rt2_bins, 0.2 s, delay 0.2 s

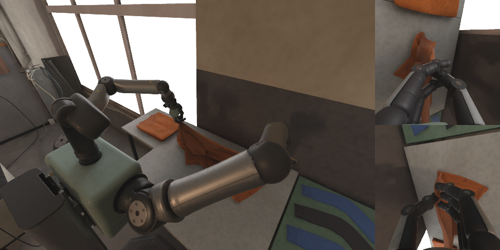R 651 -467 226, 33 1 -94, -94 6 -33, 0, tips 0 -5 143, 23 5 144, 0 12 147, -23 6 145. L 684 140 252, 43 0 -90, 90 -6 43, 0, tips 0 -8 141, 23 15 138, 0 -19 152, -23 13 138. Base. Camera -70 -500 924, 64 50 -59, 59 -81 -4

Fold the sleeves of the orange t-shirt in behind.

0 132 128 135 128 124 128 255 128 128 128 128 128 128 128 128 128 128 128 128 135 128 135 128 128 128 255 128 128 128 128 128 128 128 128 128 128 128 128 128 128 128
